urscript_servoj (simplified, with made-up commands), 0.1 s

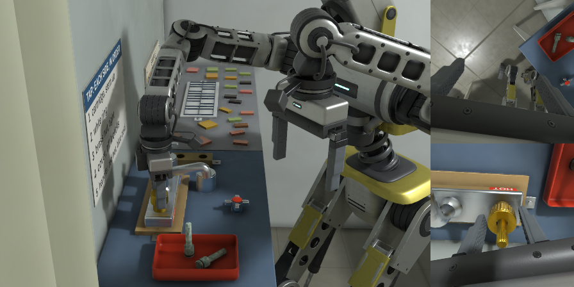R joints 105 21 -115 76 -71 75 69, 524 -110 75, 0 0 -100, 33 94 0, 49. L joints 127 43 -104 73 113 -109 30, 477 293 317, 0 0 -100, 0 -100 0, 110. Torso joints 336. Base. Camera 1023 858 728, -50 -75 -43, -83 56 0
right: servoj([1.8262, 0.3601, -2.0116, 1.3211, -1.2436, 1.3040, 1.2044])
right: rq_move(141)
left: servoj([2.2228, 0.7592, -1.8213, 1.2825, 1.9653, -1.9012, 0.5300])
left: rq_move(0)
set_torso([0.336])
set_base([0.000, 0.000, 0.0000])

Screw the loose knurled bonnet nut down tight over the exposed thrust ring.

right: servoj([1.8070, 0.3694, -1.9769, 1.3240, -1.2742, 1.3234, 0.7386])
left: servoj([2.2234, 0.7585, -1.8211, 1.2809, 1.9655, -1.9022, 0.5293])
set_base([0.000, 0.000, -0.0001])
